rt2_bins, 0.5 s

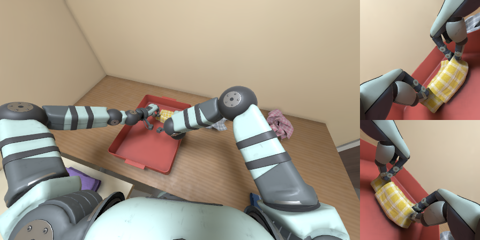R 522 67 66, 33 11 -94, 94 -5 33, 0, tips 13 29 106, 21 42 105, 7 42 105, -8 36 47. L 549 175 67, 27 -19 -94, -88 36 -32, 0, tips 10 -33 104, 18 -33 102, 5 -44 105, -9 -36 47. Base. Head 5 55. Camera 127 8 638, 57 5 -82, 9 -100 0

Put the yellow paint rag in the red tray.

0 121 129 121 127 125 128 255 128 128 128 128 128 128 128 128 128 128 128 128 122 129 121 127 124 128 255 128 128 128 128 128 128 128 128 128 128 128 128 128 128 128 128 128
